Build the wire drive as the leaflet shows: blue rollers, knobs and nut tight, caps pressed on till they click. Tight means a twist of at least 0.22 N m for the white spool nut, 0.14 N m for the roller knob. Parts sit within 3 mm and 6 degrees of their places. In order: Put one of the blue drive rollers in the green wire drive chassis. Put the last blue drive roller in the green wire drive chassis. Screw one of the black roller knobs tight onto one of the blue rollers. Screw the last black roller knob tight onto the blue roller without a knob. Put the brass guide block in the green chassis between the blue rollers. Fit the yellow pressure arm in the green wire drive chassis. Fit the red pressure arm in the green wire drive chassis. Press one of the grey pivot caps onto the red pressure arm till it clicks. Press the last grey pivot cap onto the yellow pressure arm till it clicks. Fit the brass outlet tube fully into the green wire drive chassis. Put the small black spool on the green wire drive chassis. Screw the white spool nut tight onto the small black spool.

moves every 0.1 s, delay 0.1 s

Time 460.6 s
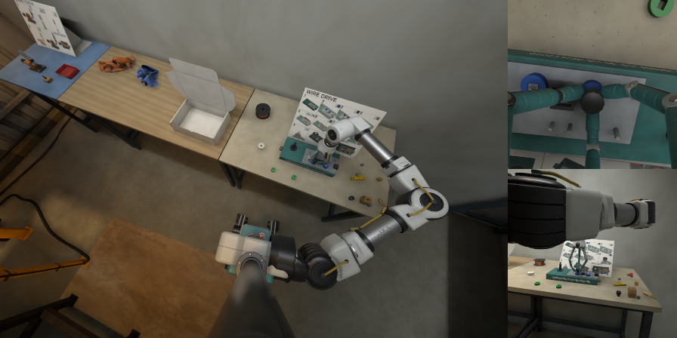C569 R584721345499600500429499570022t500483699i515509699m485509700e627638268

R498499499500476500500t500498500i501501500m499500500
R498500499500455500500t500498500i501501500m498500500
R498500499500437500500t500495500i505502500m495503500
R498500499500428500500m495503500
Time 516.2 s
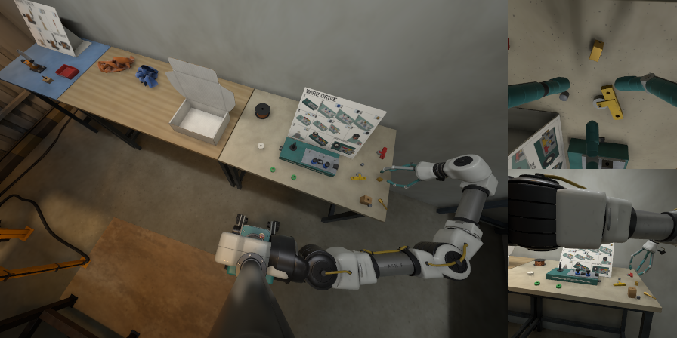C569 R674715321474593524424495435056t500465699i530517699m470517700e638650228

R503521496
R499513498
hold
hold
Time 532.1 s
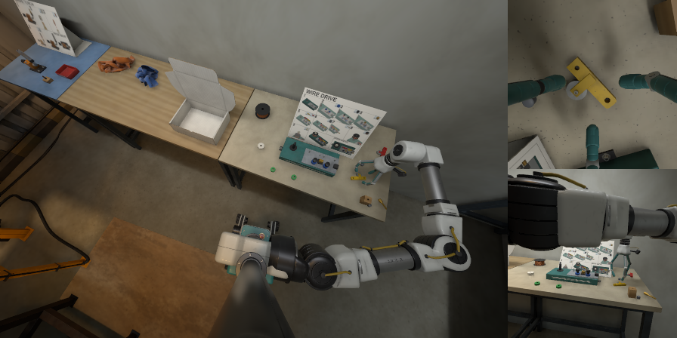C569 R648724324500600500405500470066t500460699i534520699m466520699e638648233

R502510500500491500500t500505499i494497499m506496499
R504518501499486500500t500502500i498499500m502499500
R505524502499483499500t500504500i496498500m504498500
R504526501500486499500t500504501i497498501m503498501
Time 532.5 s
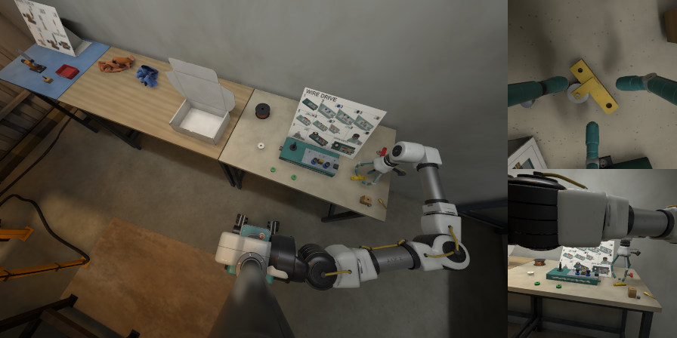C569 R650728324500600500408500461060t500463699i531518699m469518699e638648234

R502524501500490500500m504498500
R500519499t500501500i499499500m501499500
R498513499500498500500t500506499i493496499m507496499
Rt500503500i498499500m502499500
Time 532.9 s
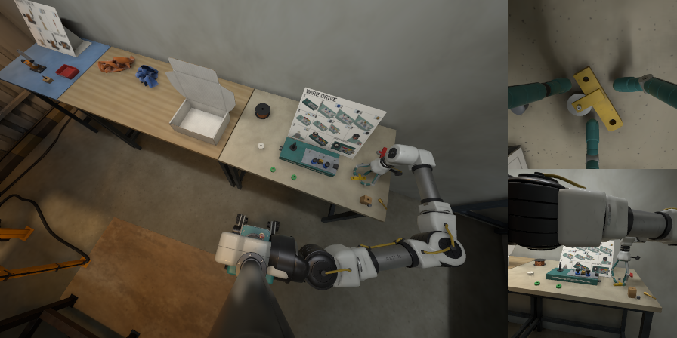C569 R651735325500600499413500451052t500467699i528516699m473516699e638650235

Rt500504500i496498500m504498500
Rt500504501i497498501m503498501
R498500499t500505500i496498500
Rt500505500i496498500m504497500
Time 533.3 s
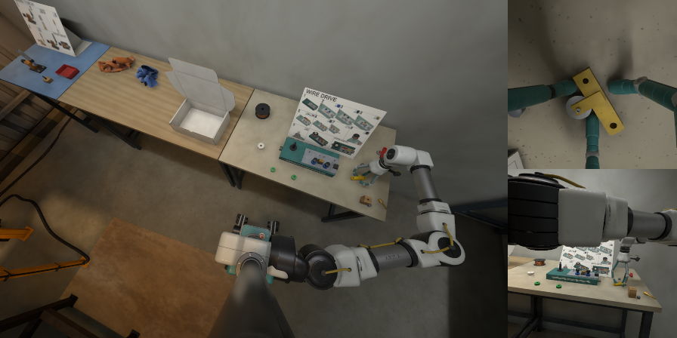C569 R651736325500600500413500451039t500474700i522513700m478513700e638650235

Rt500506500i496497500m505497500
Rt500505500i496498500m505497500
Rt500501500i496498500m501500500
Rt500502499i499500499m502499499
Rt500508497i492495497m510494496
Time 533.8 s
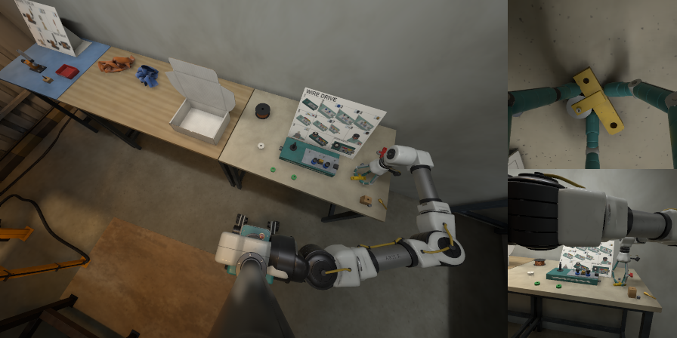C569 R651736325500600500413500451030t500479700i518510700m481511700e638650235

Rt500514495i484490494m518489493
Rt500517494i479487492m522487492
Rt500516495
Rm520488493
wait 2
R498492499
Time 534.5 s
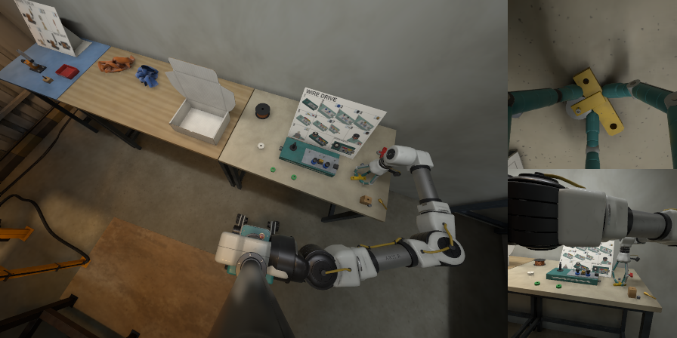C569 R651736325500600499413500451025t500482698i516509699m483510699e638650235

R498484499
R498472499
R497462499500499500500
R495451500500496500500
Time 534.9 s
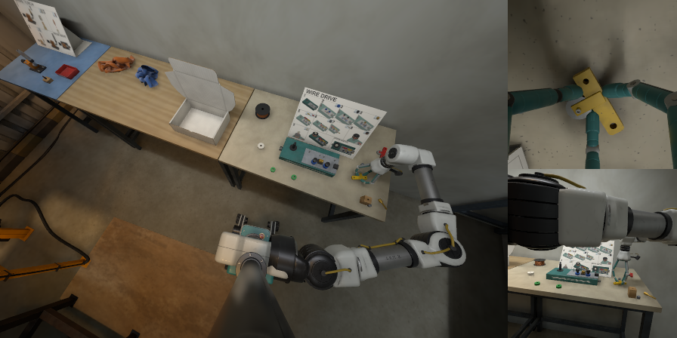C569 R651733325500600500413500451025t500482698i516509699m483510699e638650235

R491444503500489500500
R482449507500473500500
R472459513500457500500
R465474516499445500500
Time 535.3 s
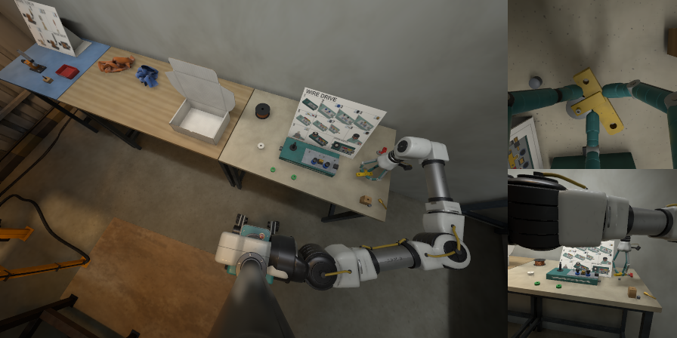C569 R649718326500600500418500443025t500482698i516509699m484510699e638647235

R462485518499440500500
R460493519499437500500
R460497519500436500500
R460498519500436501500
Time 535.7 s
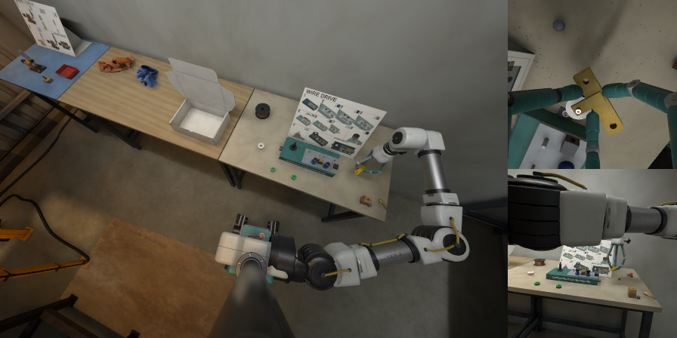C569 R639711331501600500465500406024t500482698i516509699m484510699e637645241

R461500519500436501500
R460500519500436501500e493491527
R460500519500436500500e492489526
R460499519500436500500
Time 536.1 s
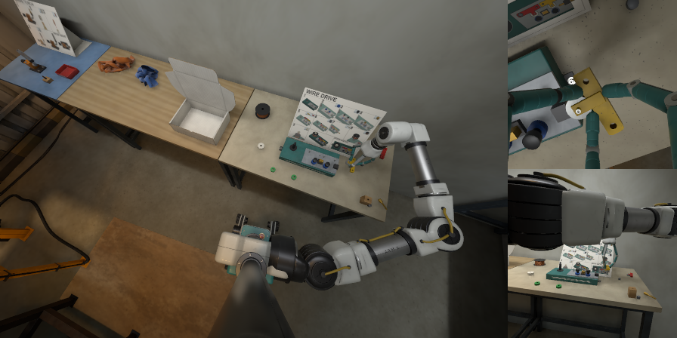C569 R627711338500600499532499405024t500482698i516509699m484510699e635644248

R461499518500436500500
R462500518500437501500
R463500518500439501500
R466501516500445501500
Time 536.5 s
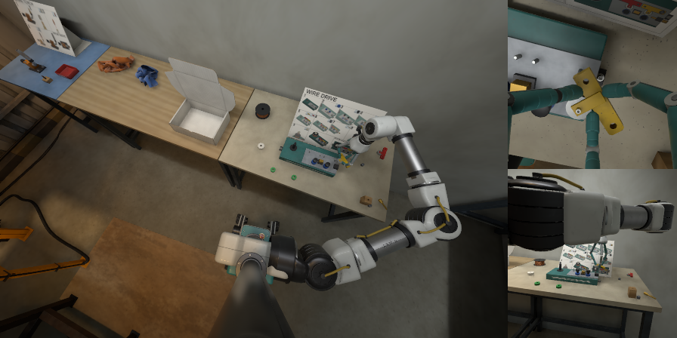C569 R616711343501600499584499446024t500482698i516509699m484510699e632640255

R469503514500452500500
R476506511501462500500
R481509508501471500500e495505513
R488509504500482500500e496504510
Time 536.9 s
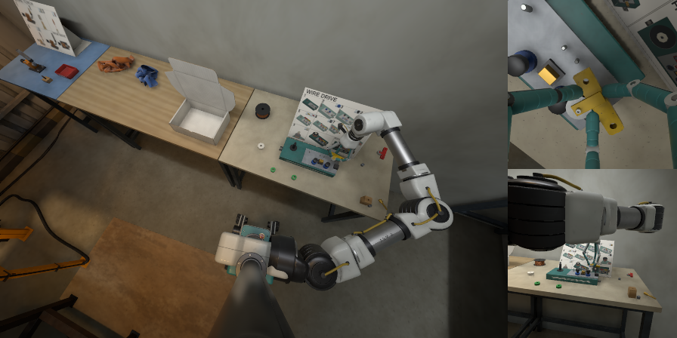C569 R607712348500600500600499497024t500482698i516509699m484510699e630641262

R493507501
R496504500
Rt500514496i480487492m520488492
hold
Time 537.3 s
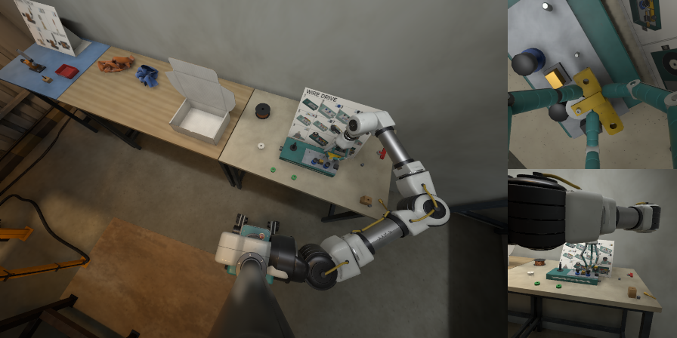C569 R604715350501600500599500513024t500482698i516509699m484510699e629641264

hold
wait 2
R498501499
R498504499500499500500
R498506499
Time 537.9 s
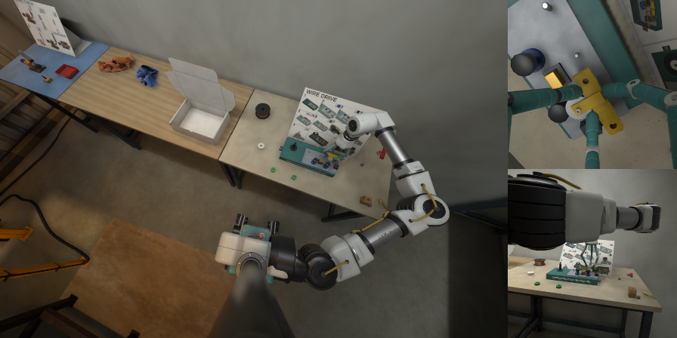C569 R604715350500600500599500513024t500482698i516509699m484510699e629641264

R498507499
R498507499
R498508499
R498508499
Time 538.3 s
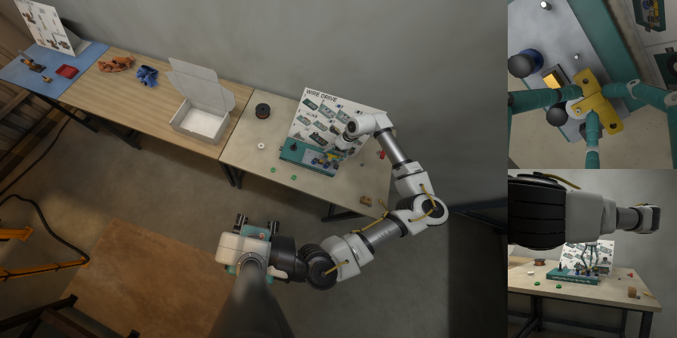C569 R604717350500600500599500514024t500482698i516509699m484510699e629642264

R498508499
R498507499
R498507499
R499507499
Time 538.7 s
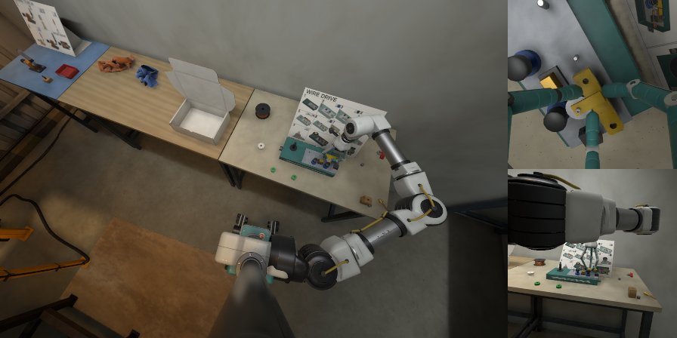C569 R604720350500600500599500514024t500482698i516509699m484510699e629643264

R499507499500500499500
R499507499
R498507499
R498507499
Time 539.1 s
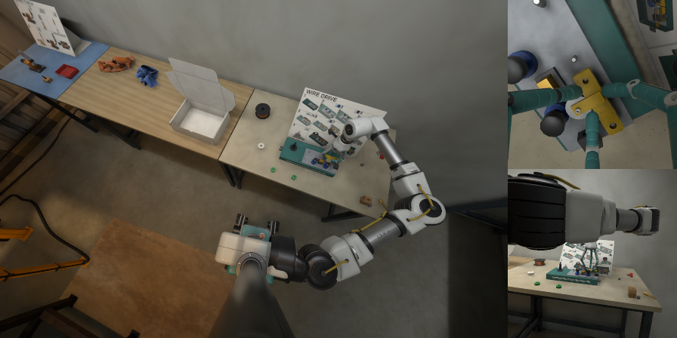C569 R604722350501600500599499514024t500482698i516509699m484509699e629644264

R498507499
R498506499
R498506499
hold
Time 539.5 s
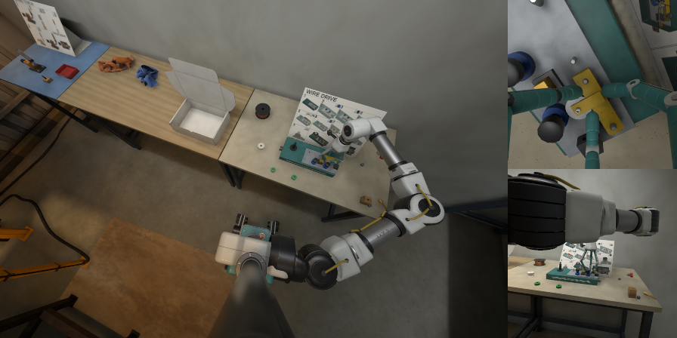C569 R604724350501600499599499514024t500482698i516509699m484509699e629645264

hold
Rt500513497i480488492m518489493
Rt500506499i490494497m509494497
Rt500500499i500500501m500500501
R498500499t500499500i501500500m499500500
R498498499t500499500i501501500m499501500
R498490499t500498500i502501500m498501500
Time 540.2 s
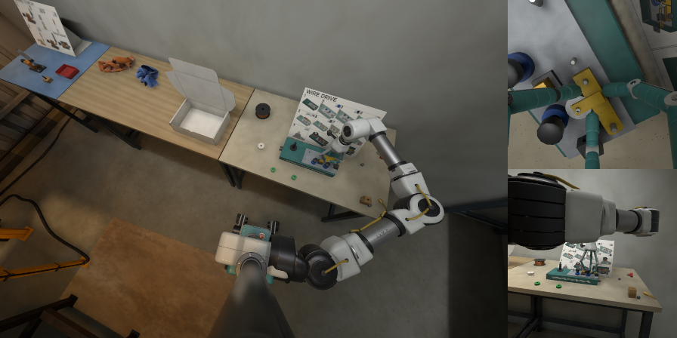C569 R605725350501600500599499514027t500480699i517509699m483510699e630645265

R499480498
R500465498
R503455497i501501500m499501500
R517453494t500499501
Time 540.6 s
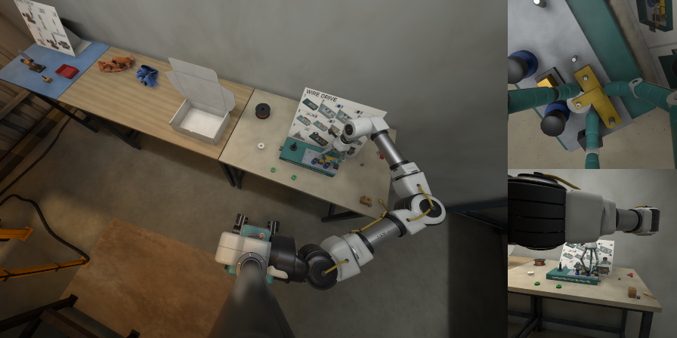C569 R605720350501600500599499514031t500478699i519510699m481511699e630643264

R534457490t500498501i501501500m499501500e505490486
R552469485i501501500e509495478
R563481482m499500500e510500476
R569491480e510505477
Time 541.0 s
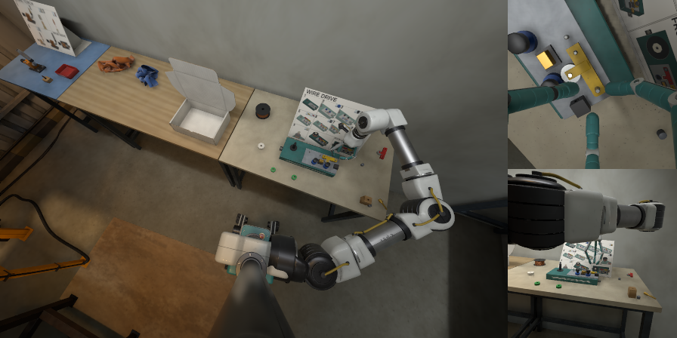C569 R613707348501600500599499514034t500476699i520511699m480512700e631639260

R572496480e508507480
R572497479e506506484
R572498479
R572498479
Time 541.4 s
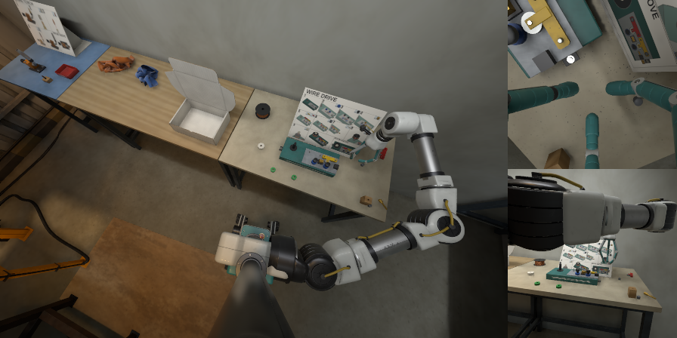C569 R635704342501600500599499514035t500476700i521512699m479512700e634640251

R572497479
R572497479
R571497479
R570498479
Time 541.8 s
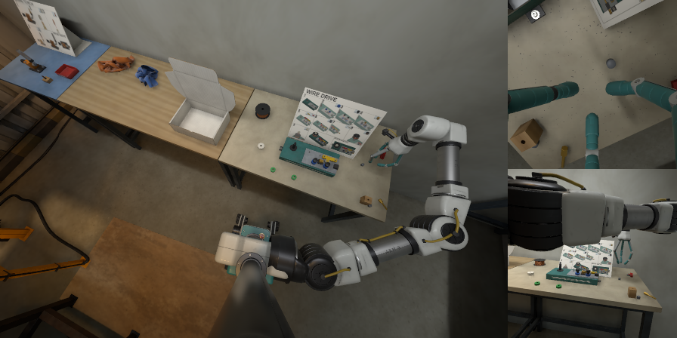C569 R657704336500600500599500514035t500476700i521512699m479512700e635641248

R569498478
R565498479
R560498480500499500500
R550498482
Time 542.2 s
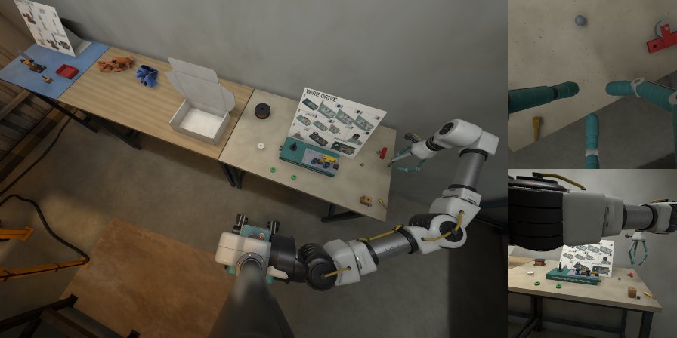C569 R679703330500600500599500514035t500476700i521512699m479512700e634641250

R539498483
R523498487500500499500
R509499490
hold
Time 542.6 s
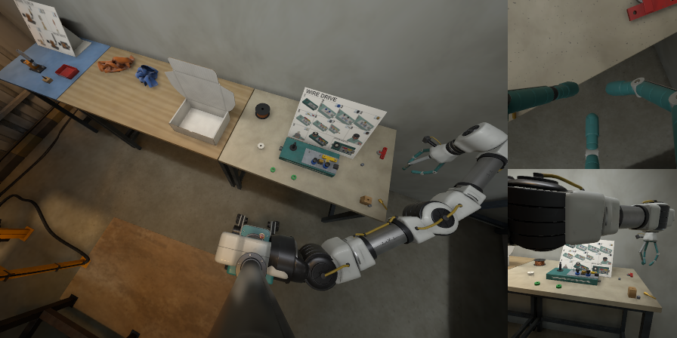C569 R695703326499600500599501515035t500476700i521512699m479512700e630640259

hold
hold
hold
hold
B507502500
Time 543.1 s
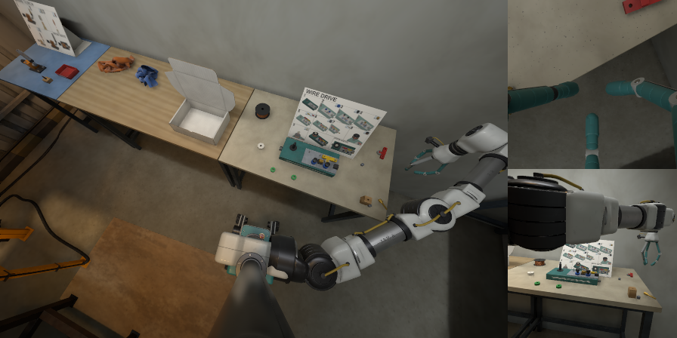C569 R697703325500600499599500515035t500476700i521512699m479512700e630639261

B520506500
B535510500
B546514500
B554516499
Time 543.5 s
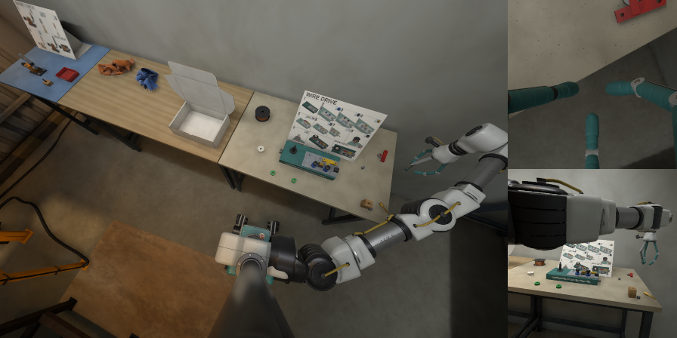C569 R696703326500600500599500514035t500476700i521512699m479512700e629639262

B557517497
B555515500
B547513501
R500500494 B536510501
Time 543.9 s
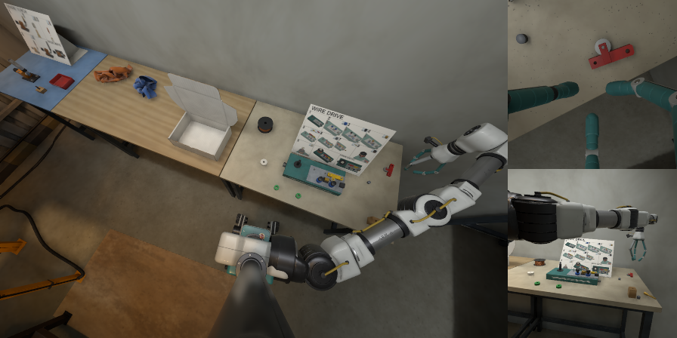C569 R699702327500600499599500515035t500476700i521512699m479512700e633640265

B521505501
R498498496
R500499497
R500499497501500499500
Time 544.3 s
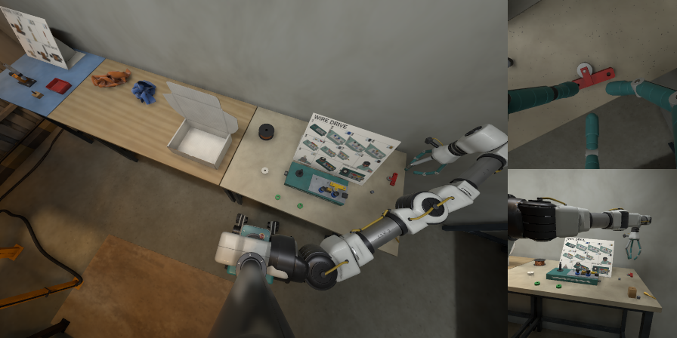C569 R700703326500600499599500514035t500476700i521512699m479512700e633640266

R499498501
hold
hold
hold
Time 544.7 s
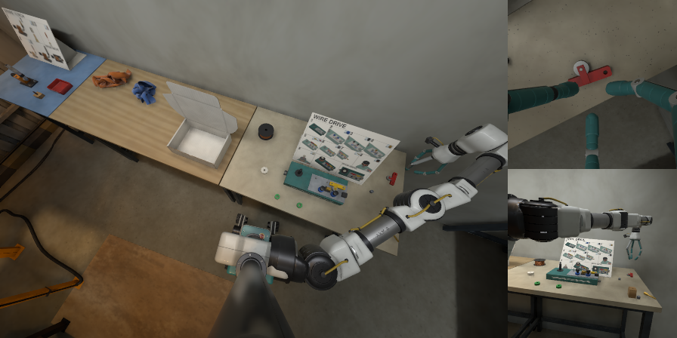C569 R701703327500600500599500514035t500476700i521512699m479512700e630640270

hold
hold
R495500497500506500500
R495501496500514500500t500498500i502501500m499501500
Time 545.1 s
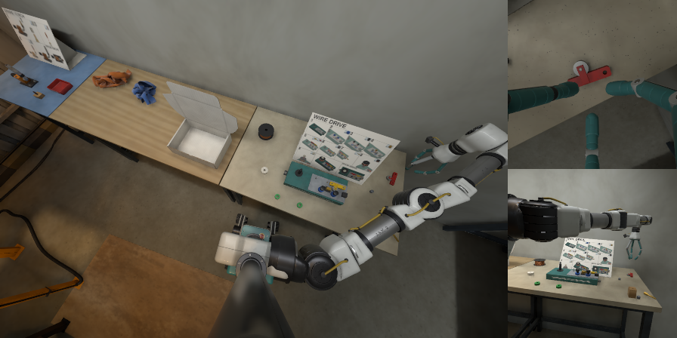C569 R701703327501600500599499514035t500476700i521512699m479512700e630640271

R494502496500524500500
R494503496501532499500t500498500i502501500m498501500
R495505495501542499500t500498500i501501500
R495506495501550500500t500498500i502501500m498501500
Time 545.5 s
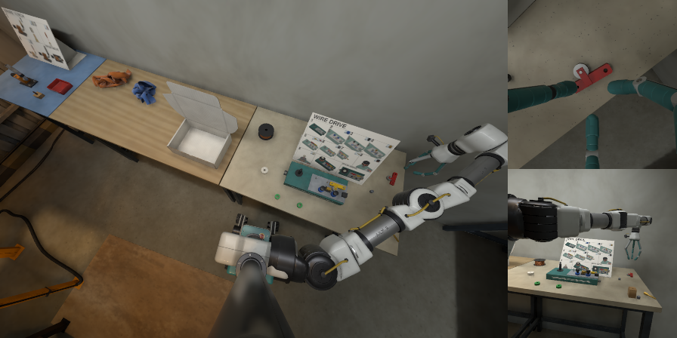C569 R701704327501600500599499490040t500474700i523513699m477513700e630641270

R496507495501557500500t500498500
R495508496501561500500t500498500i502501500m498501500
R496508495501563500500t500498500m498501500
R496508495501564500500t500498500i502501500m498501500
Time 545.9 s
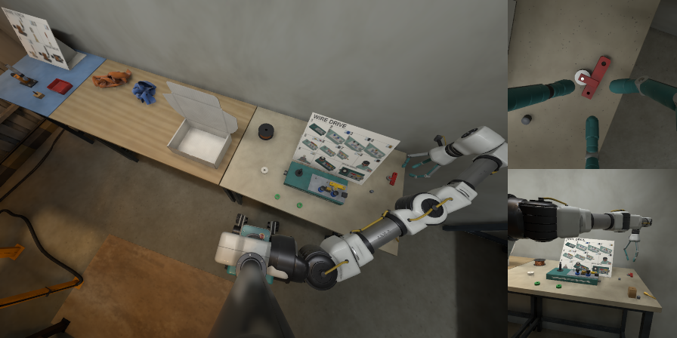C569 R701706327501600500577499436045t500471700i525514699m475514700e632642267

R496508496501564500500t500498500i502501500m498501500
R496508496500564500500t500498500i502501500m498501500
R496507496500564500500t500498500i502501500m498501500
R496508495501565500500t500498500i502501500m498501500
